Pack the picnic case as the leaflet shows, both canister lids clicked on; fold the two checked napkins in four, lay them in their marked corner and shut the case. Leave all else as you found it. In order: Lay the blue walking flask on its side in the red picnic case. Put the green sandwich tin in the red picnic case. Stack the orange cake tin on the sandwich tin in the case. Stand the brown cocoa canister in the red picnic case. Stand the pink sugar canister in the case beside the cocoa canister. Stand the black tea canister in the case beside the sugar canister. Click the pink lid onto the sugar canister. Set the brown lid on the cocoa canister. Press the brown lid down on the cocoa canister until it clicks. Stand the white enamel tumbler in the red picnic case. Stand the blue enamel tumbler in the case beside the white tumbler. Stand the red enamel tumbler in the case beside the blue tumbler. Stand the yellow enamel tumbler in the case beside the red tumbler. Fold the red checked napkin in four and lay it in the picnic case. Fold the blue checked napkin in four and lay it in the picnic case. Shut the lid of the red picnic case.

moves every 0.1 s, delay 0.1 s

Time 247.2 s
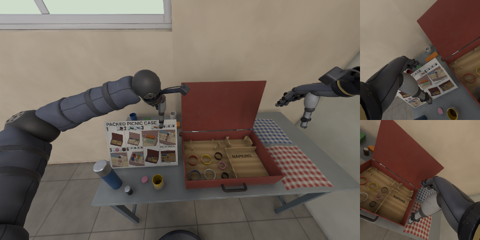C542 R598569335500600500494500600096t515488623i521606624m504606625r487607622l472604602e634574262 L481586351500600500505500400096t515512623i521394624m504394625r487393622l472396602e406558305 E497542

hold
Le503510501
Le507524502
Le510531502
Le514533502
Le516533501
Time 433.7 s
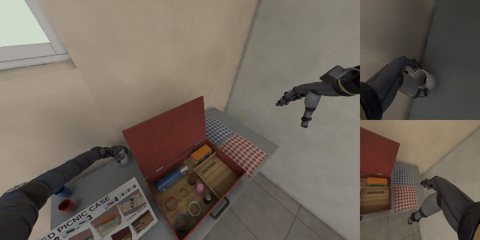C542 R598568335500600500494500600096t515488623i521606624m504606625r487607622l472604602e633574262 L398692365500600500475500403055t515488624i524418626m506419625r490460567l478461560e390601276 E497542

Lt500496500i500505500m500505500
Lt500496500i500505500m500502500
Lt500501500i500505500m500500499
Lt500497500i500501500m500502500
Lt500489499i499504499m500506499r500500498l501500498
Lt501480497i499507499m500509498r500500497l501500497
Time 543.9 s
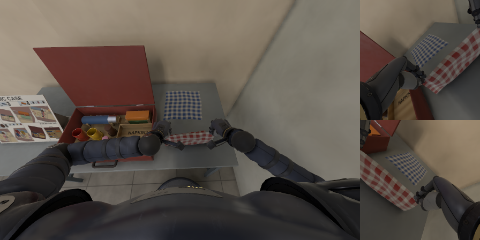C558 R542644318497599512476487596000t516543623i524547625m506549625r490543556l478542551e616609243 L484644315502599512484512402000t516459625i525450626m506454625r490457556l478458551e398606276 E497558

R500512488498500500500 L501512488497500500500
R500511488498500500500 L500510488
R500510489498500499500 L500510489498500500500
R501509489 L500509489
R500508491498500500500e503497496 L500508491499500501500
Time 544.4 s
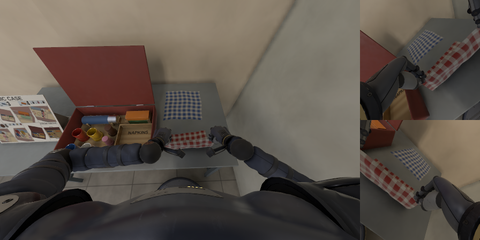C558 R542650311498600509476491597000t516543623i524547625m506549625r490543556l478542551e616608237 L484650308502600508484508402000t516458624i525450626m506454625r490457556l478458551e398609272 E497558

R500507492 L500507492499500501500
L501504496
hold
R500500500 L500500500
hold
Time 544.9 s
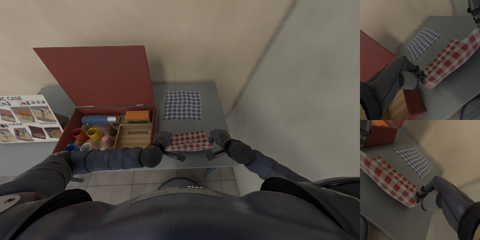C558 R542652309498600507476492597000t516543623i524547625m506549625r490543556l478542551e617607236 L485652306501600507484507402000t516458624i525450626m506454625r490457556l478458551e399610271 E497558

hold
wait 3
R499502504 L500502503
R499504508501499500500 L499505506e499497503
R498506511 L499507508501499500500e499497503
R498507513501499500500 L498509510e499499501
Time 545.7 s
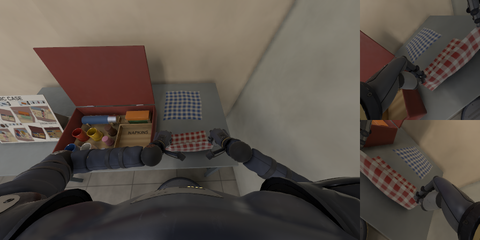C558 R542654312498600508475492596000t516543623i524547625m506549625r490543556l478542551e616609238 L484654308501600508484508402000t516458624i525450626m506454625r490457556l478458551e399609272 E497558

R498507515502499500500 L499510510502499499500e500501499
R498509516502499501500 L499511511
R497510516502499501500 L499511512502499500500
R497511516502499501500 L498512513502499500500
R497513516502498500500 L498513513502499499500
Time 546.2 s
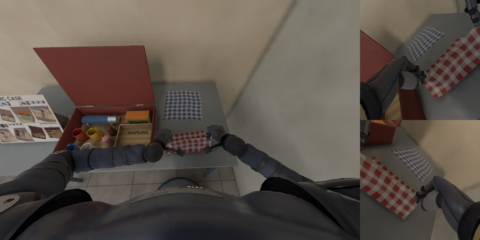C558 R540658319496599511473489596000t516543623i524547625m506549625r490543556l478542551e614611241 L484659314501599511486511402000t516458624i525450626m506454625r490457556l478458551e399610272 E497558

R496514516502498500500 L498513513502499499500
R497514515502499501500 L498513512502498500500
R498515514502499501500 L499513512502498500500
R498515513502499501500 L499513511502499500500
R498514512502499500500 L498513509502499500500
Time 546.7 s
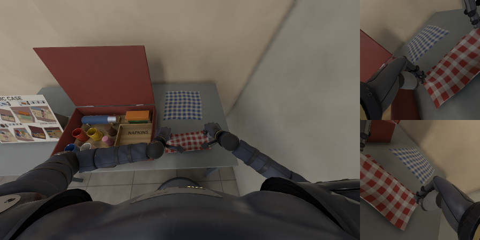C558 R539667328495599514471485594000t516543623i524547625m506549625r490543556l478542551e609615245 L483667322502599514489514402000t516458625i525450626m506454625r490457556l478458551e401611271 E497558

R498513511502499500500 L498512508502499499500
R499512510 L499511507502499499500e503501502
R500510508501499501500 L499510506
R499508506501499501500 L500508506501499500500
R500505503
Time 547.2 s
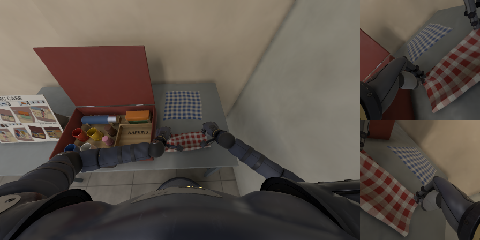C558 R538673333494598516469483594000t516543623i524547625m506549625r490543556l478542551e606617247 L482673326502599517490517402000t516458625i525450626m506454625r490457556l478458551e402612271 E497558

L500501500
R500499500
hold
hold
hold
R500502500 L500501500
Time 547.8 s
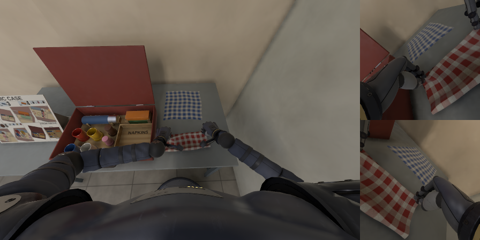C558 R538673334494598516469482593000t516543623i524547625m506549625r490543556l478542551e606618247 L482673326502599517491517402000t516458625i525450626m506454625r490457556l478458551e402612271 E497558

R500504500 L500503500
R500505500 L500505500
R501506500 L499506499
R501507499498500499500 L499506499498500500500
R500506499495500498500 L500506499495500501500
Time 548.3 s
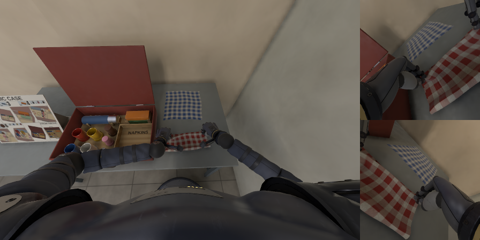C558 R538676334494599516469483594000t516543623i524547625m506549625r490543556l478542551e605618247 L482676325502599517491517402000t516458625i525450626m506454625r490457556l478458551e403613271 E497558

R500505499494500498500 L500506500494500501500
R500506499494500498500 L500506499494500501500
R500505499495500498500 L500505498495500500500
R500504498496500499500t504528485m499484490 L500503498496500500500
hold
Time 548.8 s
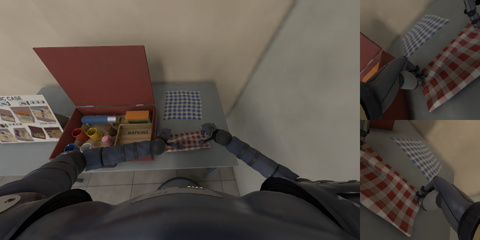C558 R538679333498600506469493595000t516545622i524547625m506549625r490543556l478542551e604618251 L482679324501600507491507401000t516458624i525450626m506454625r490457556l478458551e404613272 E497558

Ri494484492
hold
hold
R500502502497500499500m499483490 L500502502497500501500
R500503503495500498500 L500503503494500501500
R499502502496500498500t504527485
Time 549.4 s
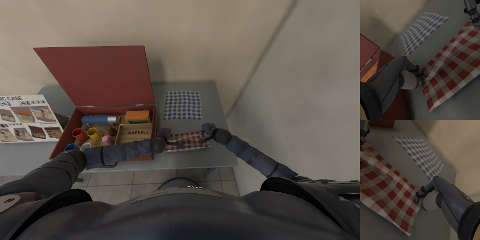C558 R538679333499600502469498595000t516545622i524547625m505549626r490543556l478542551e604618254 L482680325500600501491501400000t516458624i525450626m506454625r490457556l478458551e404612274 E497558

Ri493484492m499482489 L500501501
R500501500
hold
hold
Rt504526486i493486493m499484489 Lt504466482i494517492m498514491
